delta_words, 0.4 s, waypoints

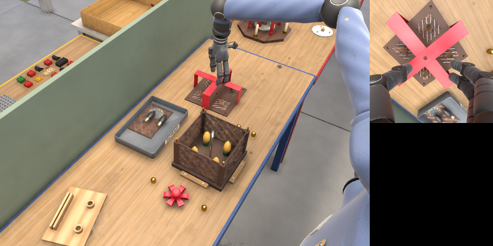R 171 1024 1302, 0 100 -2, 29 -2 -96, 80, tips 0 -52 177, 15 50 178, -15 50 178. Base. Camera 1161, 2 72 70, 100 -2 0

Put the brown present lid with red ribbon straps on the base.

R right 8 down 11 away 23 tipaway 1 cw 3 open 1t500500500i500500500m500500499 B500500500
